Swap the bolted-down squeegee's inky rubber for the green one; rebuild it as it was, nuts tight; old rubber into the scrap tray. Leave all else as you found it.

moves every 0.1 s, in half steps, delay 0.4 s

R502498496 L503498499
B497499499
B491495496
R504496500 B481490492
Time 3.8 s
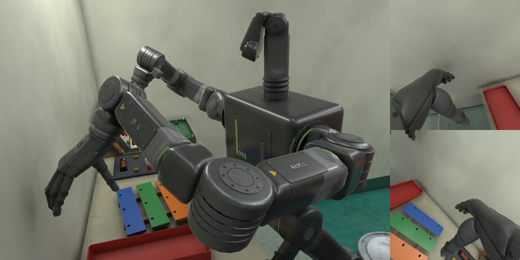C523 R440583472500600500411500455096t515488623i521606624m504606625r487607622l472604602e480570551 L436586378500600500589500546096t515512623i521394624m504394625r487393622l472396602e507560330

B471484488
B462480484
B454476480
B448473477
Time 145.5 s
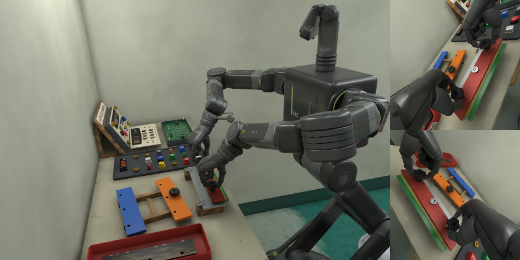C523 R496636503500600500420500440018t515525624i515570625m507545563r490542556l478542551e522578597 L505636458500600500595500468017t515474624i514428626m506455563r489457556l478458551e562562383

R538500554500498500500i500503500m500500506r500498506l501498505e540492554 L567500504t500507500i502499499m500501506r500502506l501502505
R550500534m500500506r500499505l500499504 L559500485i502506499m500500507r500501504l500501503
R556498503m500500506r500500503l501499503 L539500461i501512500m500500506r500502506l501501505
R549496473i502494500m500499505r500500502l500500502 L509498446i499512500m500500505l501501504
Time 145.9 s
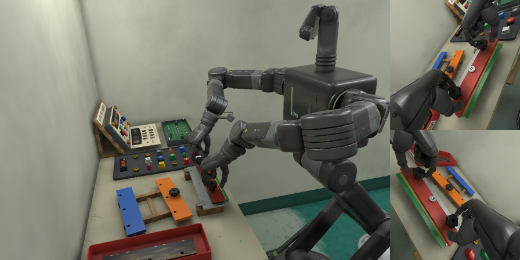C523 R496636507500600500420500440024t514523624i515579626m507545563r490542556l478542551e523579599 L508636460500600501595500468025t515477624i513418626m506456563r489457556l478458551e563561383

R529498450i502496500 L478500445t500501500i499507500e526494484
R502500443m500500502r500500502l500500502 L457502461i498502500m500500502r500500502e504490500
R473502451r500500502 L444502488i498498500l500500501
R458504472i500503500r500500502l501500502 L450502515i498496500
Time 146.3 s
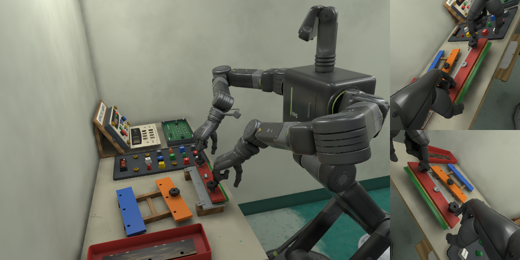C523 R504636514500600500419499441030t514517624i514579625m507544571r490540561l478540555e529578607 L518636458500600501595500468029t515483624i517422625m506456571r490459563l478460556e567563379

R452500498i500504500r500500502 L467500539i499492501r500500501
R461498525i499504500r500500502 L493500550i500491501
R476498548i499504500l500500501 L522498554i501493501
R501498556i498501500 L545498540
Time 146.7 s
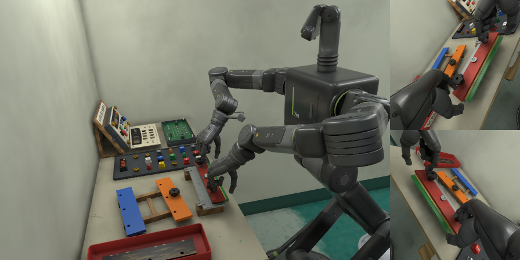C523 R504636503500600500420500440029t514516624i516576625m506544574r490540564l478539557e523579599 L511636451500600501595500469025t515484624i515431624m507457574r490460565l478461559e570562377

R526498551 L557498515e508500493
R546498529i499494500 L554498486i502509500
R553498502i500492500 L537500461i501512500
R548500475i502491500 L511502447i499513499
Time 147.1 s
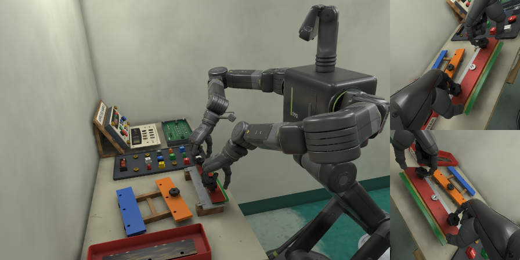C523 R497636507500600500420500440033t514516624i516584625m506544574r490540566l478540559e524578600 L509636459500600501595500469033t515484624i513414625m507457574r490460566l478461559e564562382

R531500451i502493500 L480500445i499508499
R504500442 L457500461i498502499
R476500450i501503501e465498454 L445502486i498497500
R458500472i501504501e478492471 L450502515i498495501e466492528
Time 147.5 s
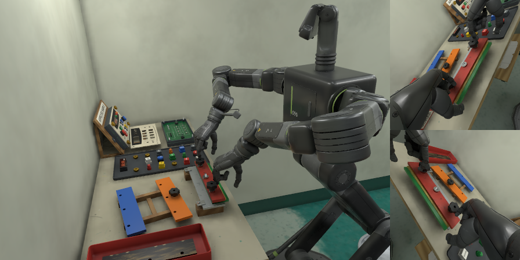C523 R505636513499600500420499441029t514516624i514577625m507544574r490540566l478540559e528579606 L518636457500600501595500468028t515484624i517425625m507457574r490460566l478461559e569563378

R451500500i500506501 L467500539i499491502
R461500525i499505500 L492498552i499491501
R476498548 L522498554i501493500
R501498556 L546498538i502499500
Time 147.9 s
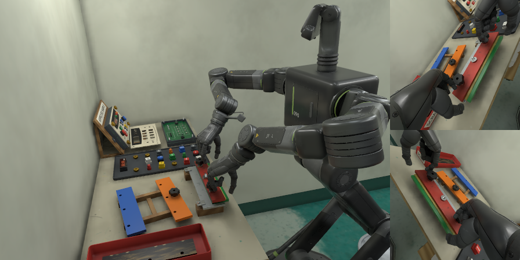C523 R504636503500600500420500440028t514516624i516574625m507544574r490540566l478540559e523579598 L511636451500600501595500469025t515484624i515431624m507457574r490460566l478461559e570562377

R528498552 L558498513i502504500
R547498530i499495500 L554498486i502509500
R555498503i500493500 L539500461i501512500
R548498475i501492500 L513500446i499513500e538494472
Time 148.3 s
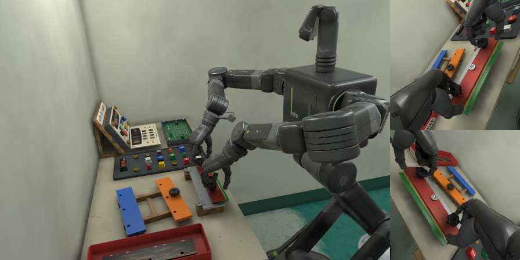C523 R497637507500600500420500440033t514516624i515584626m507544574r490540566l478540559e524578600 L509637459500600501595500469033t515484624i513414625m507457574r490460566l478461559e563562382

R531500451i502494499 L481500444i499508500
R506500443i502499500 L457500461i498502500
R478506451i501503500 L447506489
R460502473i501504500 L451502518i498495500
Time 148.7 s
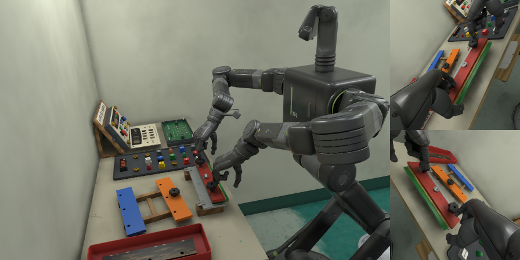C523 R504636513500600500420499441031t514516624i513579625m507544574r490540566l478540559e529579607 L517636458500600501595500468030t515484624i518422625m507457574r490460566l478461559e567563379

R453500501i500505500 L469500540i499493500
R461498525 L495498551i499492501
R476498548i498505501 L523496552i500493501
R501498556i498501501 L546496538i501499500e490496511
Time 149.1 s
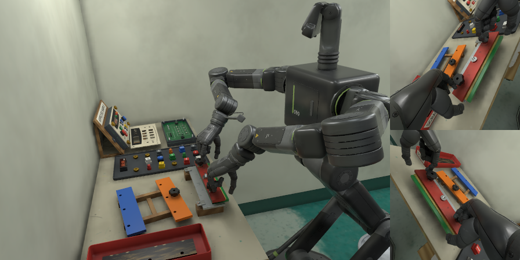C523 R504637503500600500420500440028t514516624i516574625m507544574r490540566l478540559e523579598 L510637451500600501595500469025t515484624i515430625m507457574r490460566l478461559e570562377

R528498552e533496546 L559496516i502504500e508498493
R547498530i499494500 L556498490i503510500e526500479
R555494503i500492500e507494508 L539498461i502514500e538500468
R546498474i501492500 L513500446i500514500
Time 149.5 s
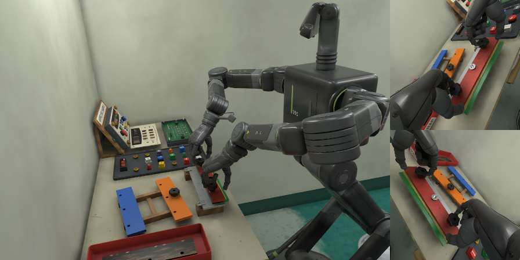C523 R497637507500600500420500440033t514516624i516584625m507544574r490540566l478540559e524579600 L509637459500600501595500469033t515484624i512414625m507457574r490460566l478461559e563562382

R529496450i502494500 L481496444i499509499
R503504444i502499500 L459504462
R475502452 L447502489i498499500
R454500471i501503500 L445500520i498494501
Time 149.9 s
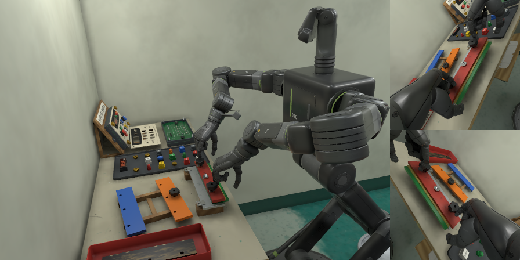C523 R504637514500600500420500441031t514516624i513579626m507544574r490540566l478540559e529579607 L517637458500600501595500468029t515484624i518423625m507457574r490460566l478461559e567562380

R440498490i500505500 L454498547i498492501
R445496504i499505500 L469496554i499491501
R467496508i499504500 L488496538i500494500
Ri499500500 Li501498500
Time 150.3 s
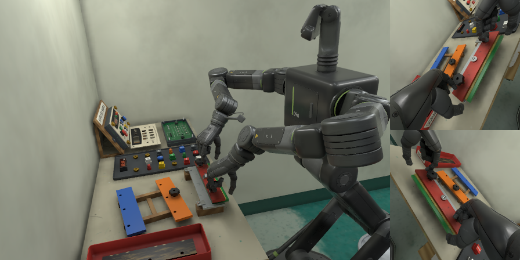C523 R504637503500600500420500440027t514516624i516573625m507544574r490540566l478540559e523579599 L510637451500600501595500469025t515484624i515431624m507457574r490460566l478461559e570562377

Li501501500
hold
Ri500499500
L502498501
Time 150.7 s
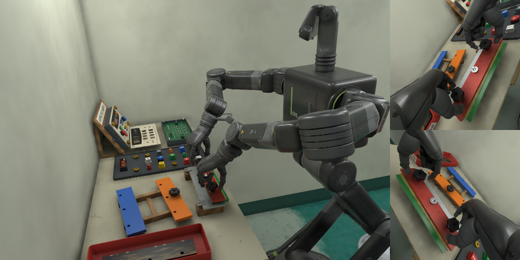C523 R495637503500600500420500440030t514516624i515579625m507544574r490540566l478540559e522579597 L504637459500600500595500469030t515484624i514421625m507457574r490460566l478461559e562562384

hold
R502500501
hold
hold
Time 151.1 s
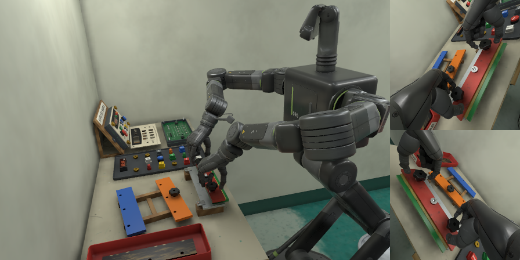C523 R496637503500600500420500440030t514516624i515578625m507544574r490540566l478540559e522579597 L504637459500600501595500469029t515484624i515422625m507457574r490460566l478461559e562562384

hold
R508498529 L528500507e504494497
R518498554e536492549 L554500513
R533498559e542492554 L568500507
R544498542e534496539 L562498493i500506500
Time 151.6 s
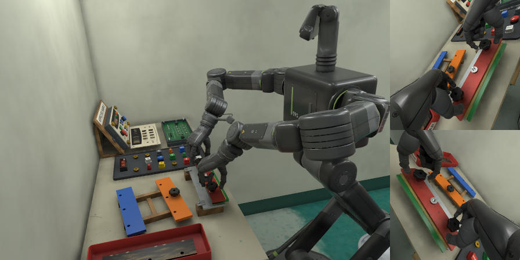C523 R496637503500600500420500440029t514516624i515577625m507544574r490540566l478540559e522579597 L505637459500600501595500469029t515484624i515422625m507457574r490460566l478461559e562562384

R553500515i501493500e516502517 L546500469i500511500
R552498486i501493500 L522500451i499513499
R537498458i502494500 L489500445i498508499
R514500445 L463502453
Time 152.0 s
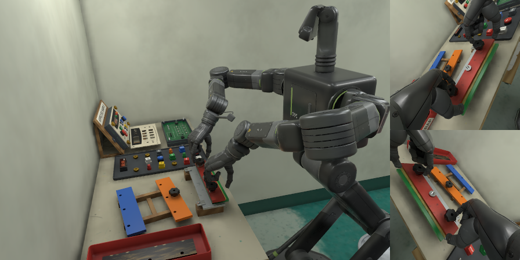C523 R497637511500600500420500440032t514516624i514583625m507544574r490540566l478540559e527578604 L511637461500600501595500468034t515484624i515414625m507457574r490460566l478461559e563561383

R483502449i501501500 L443500476i499498500
R462502463i500503500 L436500497i500495500
R453500490i499505500 L450498533i500494501
R453498514i498507500 L470498556i500496501
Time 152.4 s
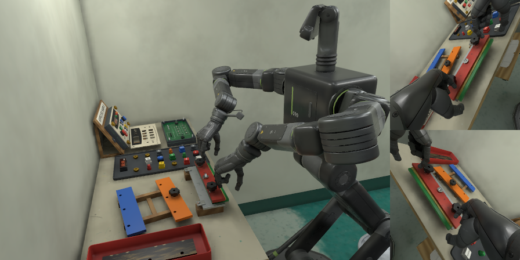C523 R506637511500600500420499440028t514516624i515574625m507544574r490540566l478540559e527579604 L517637454500600500595500468027t515484624i515427625m507457574r490460566l478461559e570562377

R467498539i497507500 L489496548
R483498556i497502500 L496496525
R515500555i498497500
R539498539i499494500e530494538
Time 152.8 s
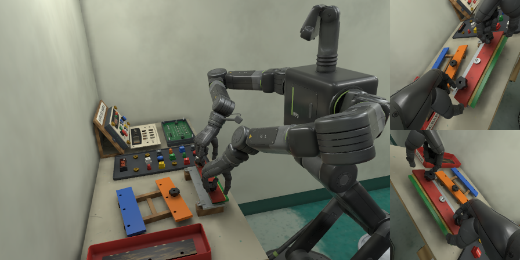C523 R502637503500600500421500439027t514516624i517572625m507544574r490540566l478540559e522580597 L506637452500600501595500469028t515484624i515425625m507457574r490460566l478461559e566562380

R551498514i500492500e514496516 Le498492504
R550498489i502491500e496496496
R537498461i502492500e474502471
R518500446i502497500
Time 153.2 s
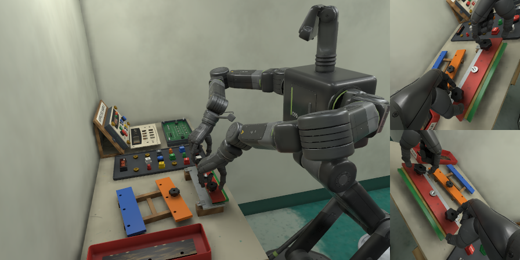C523 R499637512500600500420500440033t514516624i513585625m507544574r490540566l478540559e528579606 L504637459500600500595500469029t515484624i515422626m507457574r490460566l478461559e562562384

R489500445i501501501
R466502456i501506501
R446500478i500508501
R436498497500496500500i499512501 L500498500500494500500
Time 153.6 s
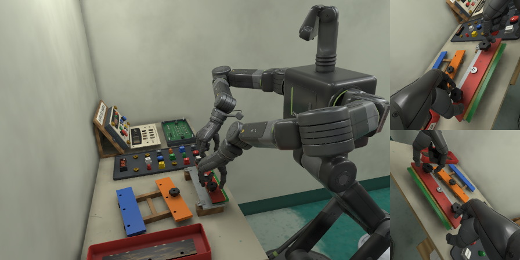C523 R506637511500600500420499440027t514516624i514573625m507544574r490540566l478540559e527579605 L505637459500600500595500469029t515484624i515422626m507457574r490460566l478461559e561561384

R449498508500468500500i498512501 L499500502498464499500
R476498508500434500500i498506500e515470523 L501500503498430499500
R498498504500416500500i499500500 L503498504500410500500
R502494501499416502500i500497500e505480507 L504496502499410502500e448506559
